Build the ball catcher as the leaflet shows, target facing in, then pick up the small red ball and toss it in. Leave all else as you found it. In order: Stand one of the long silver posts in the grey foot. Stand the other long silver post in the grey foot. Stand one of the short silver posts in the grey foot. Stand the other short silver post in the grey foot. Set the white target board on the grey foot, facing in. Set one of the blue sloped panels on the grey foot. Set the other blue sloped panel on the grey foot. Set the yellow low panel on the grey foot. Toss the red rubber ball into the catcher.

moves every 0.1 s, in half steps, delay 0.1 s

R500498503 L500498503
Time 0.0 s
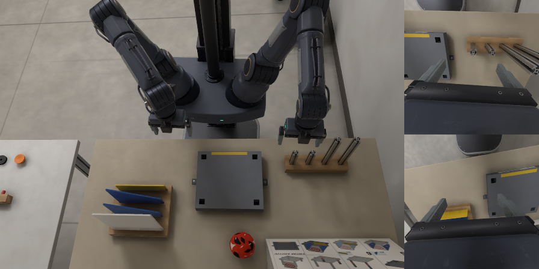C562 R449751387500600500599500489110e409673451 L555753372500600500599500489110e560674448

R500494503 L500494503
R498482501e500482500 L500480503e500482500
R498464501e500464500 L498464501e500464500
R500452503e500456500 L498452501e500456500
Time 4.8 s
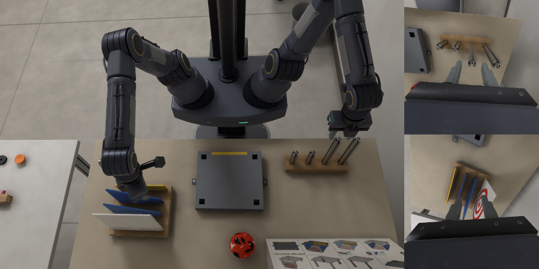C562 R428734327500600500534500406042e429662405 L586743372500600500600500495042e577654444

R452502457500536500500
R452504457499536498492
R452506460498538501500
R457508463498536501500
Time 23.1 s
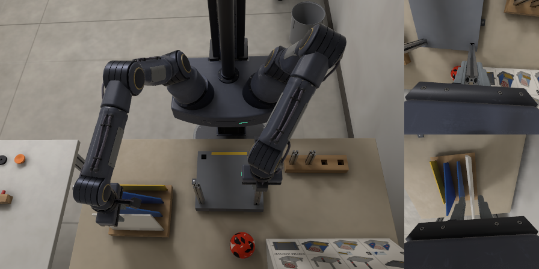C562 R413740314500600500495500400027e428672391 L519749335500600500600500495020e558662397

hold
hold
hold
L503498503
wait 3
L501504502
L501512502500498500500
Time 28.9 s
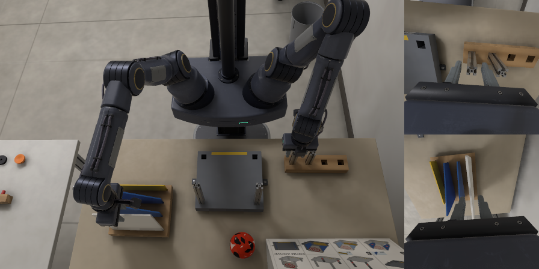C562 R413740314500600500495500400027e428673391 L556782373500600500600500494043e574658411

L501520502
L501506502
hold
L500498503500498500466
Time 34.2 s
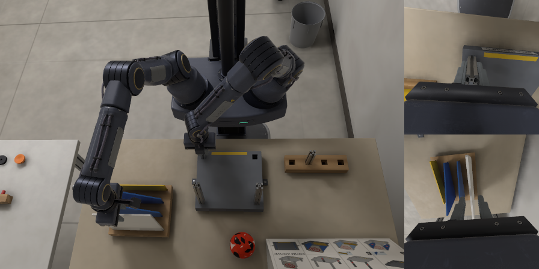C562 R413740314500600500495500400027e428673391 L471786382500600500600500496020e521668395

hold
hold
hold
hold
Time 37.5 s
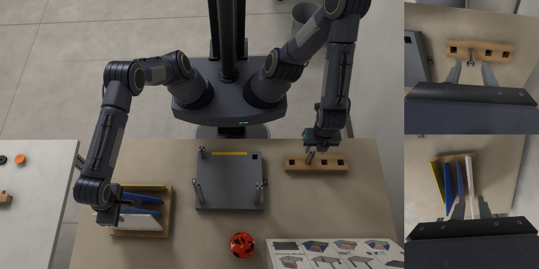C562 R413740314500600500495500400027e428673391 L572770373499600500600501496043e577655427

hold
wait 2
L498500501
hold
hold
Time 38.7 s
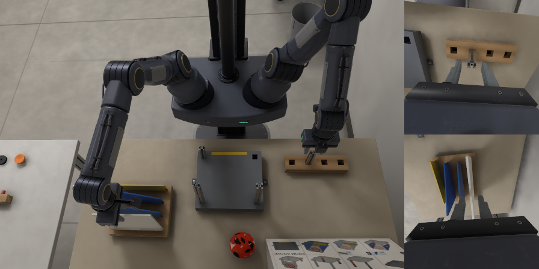C562 R413740314500600500495500400027e428673390 L571775372499600500600501496043e577656421

L500550503
L501542502499500498500
L501526502
L500512503
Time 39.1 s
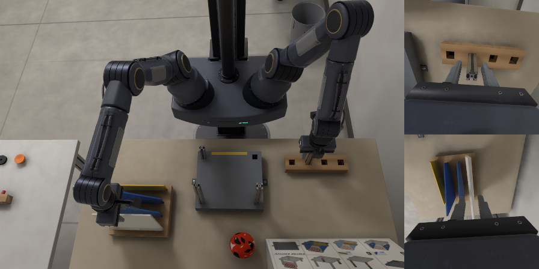C562 R413740314500600500495500400027e428673391 L571785372500600500600500496043e577659412

hold
hold
L498498501500500500466
hold
hold
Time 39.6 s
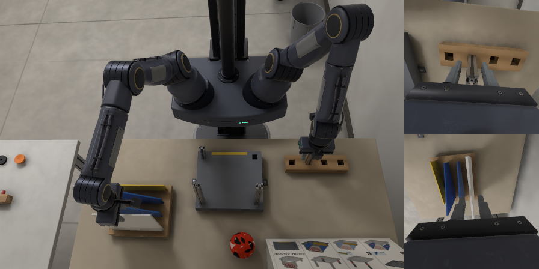C562 R413740314500600500495500400027e428673391 L571786372500600500600500496043e577659412

hold
hold
hold
hold
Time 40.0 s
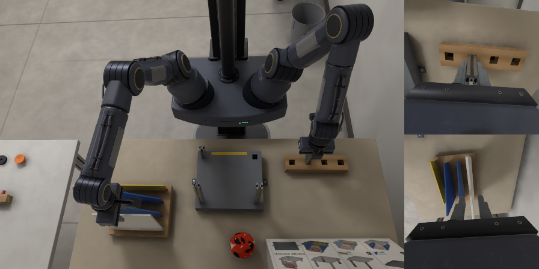C562 R413740314500600500495500400027e428673391 L571786372500600500600500496020e577659412

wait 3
L501470502
L500442503
L495430504
L487432503
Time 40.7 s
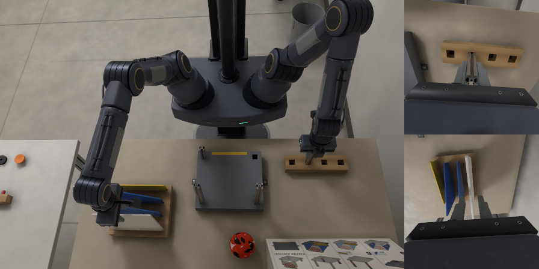C562 R413740314500600500495500400027e428673391 L571778372500600500600500496020e577656422

L457444505
L427458513
L409468517
L401474517
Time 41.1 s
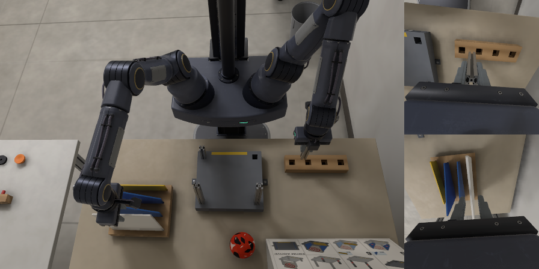C562 R413740314500600500495500400027e428673390 L559766374501600500600499496020e576654430

L399488518
L399500518
L401510517
L402520515
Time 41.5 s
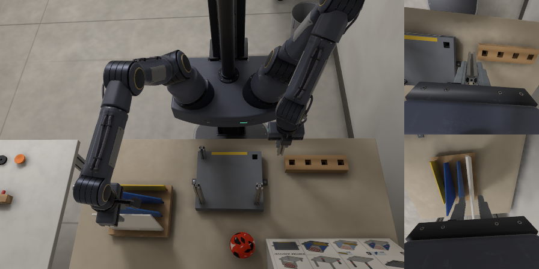C562 R413740314500600500495500400027e428673390 L538765377501600500600499496020e571654423

L420528514
L438532511
L467534507500502503500
L487534503
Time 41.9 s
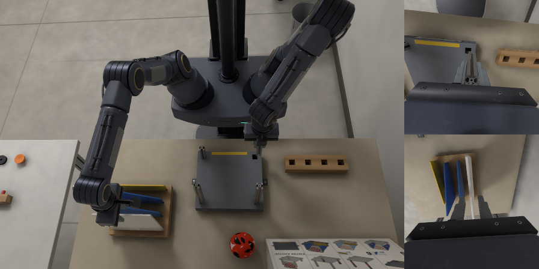C562 R413740314500600500495500400027e428673391 L522771380501600500600499495020e563655413

L500522503
hold
L501500502
hold
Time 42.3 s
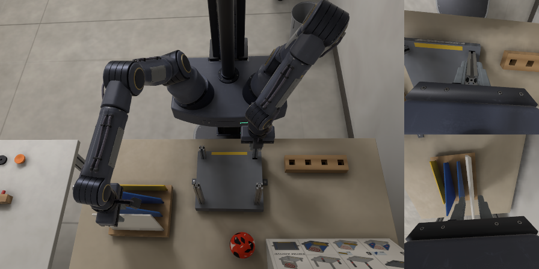C562 R413740314500600500495500400027e428673391 L521775380500600500600500495020e561656410

L501500502
L503506500500498500500
L503512500
L500518500
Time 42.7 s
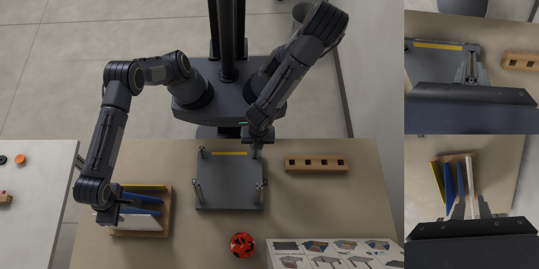C562 R413740314500600500495500400027e428673391 L521776380500600500600500496020e560656409

L501520502
L501526502
L501530502
L500530503
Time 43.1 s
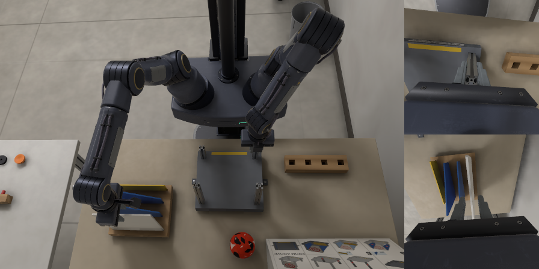C562 R413740314500600500495500400027e428673391 L522782379500600500600500496020e557658404

L500528503
L501516502
hold
hold
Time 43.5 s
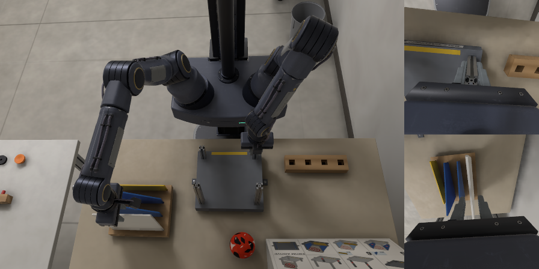C562 R413740314500600500495500400027e428673391 L521786380500600500600500496020e554659401

hold
L501504502500500500520
hold
hold
hold
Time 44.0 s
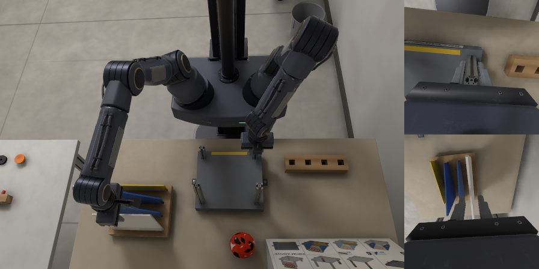C562 R413740314500600500495500400027e428673390 L521786379500600500600500496039e554659400

L500498503
hold
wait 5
L503500503
hold
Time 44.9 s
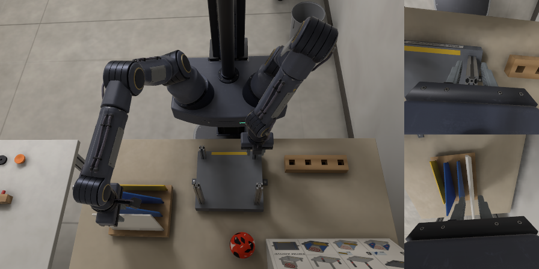C562 R413740314500600500495500400027e428673391 L521786380500600500600500496040e554659401

hold
L501498502
R501502502 L501492502
R504522502 L501466502
R505546503 L501434502
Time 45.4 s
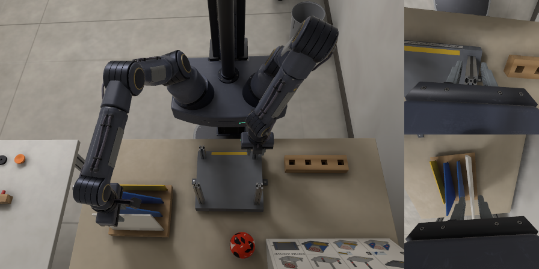C562 R413741314500600500495500400027e428673390 L522785380500600500600500496040e556658403

R505560503 L501412502
R503562503499500498500 L504404502497500500507
R501554502 L523410493493500501500
R501542502500500500473 L547422484487500500522
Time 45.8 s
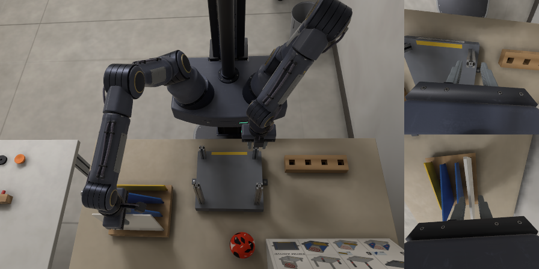C562 R414754314500600500495500400027e428675388 L522766379500600498600500495040e568654420

R503524503 L576448472479500500500
L593472464470500499536
L604480461466500500500
R501496502 L602484462467500502522
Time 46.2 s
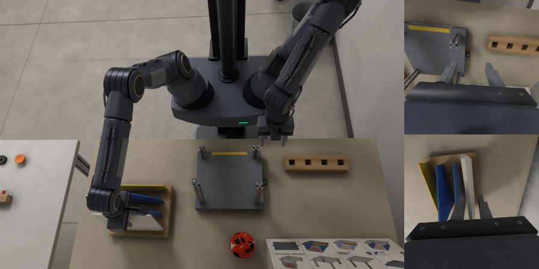C562 R414759314500600500495500400014e428676387 L539756373499598481600500495074e578654439

L605484463469500500500
L606482461467500499514
L605482463466500500500
L601484464467500502508
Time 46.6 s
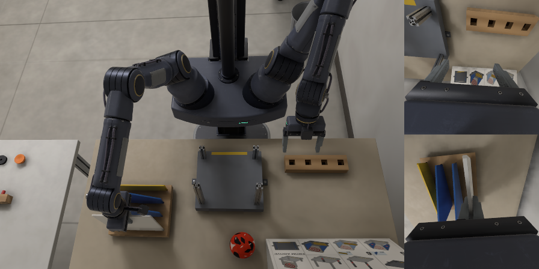C562 R414759313500600499495499400005e428676388 L562753364498591458600500495103e580656453

L582486469473500499500
L563488478480498499500
L533492490489498499500
L511496498
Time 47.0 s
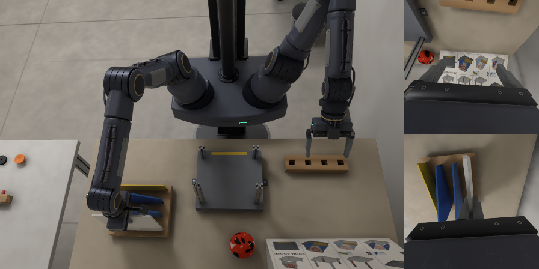C562 R414759313500600499495499400005e428676388 L578751358497582443600500495110e581657455

hold
hold
R500470503
R500440503
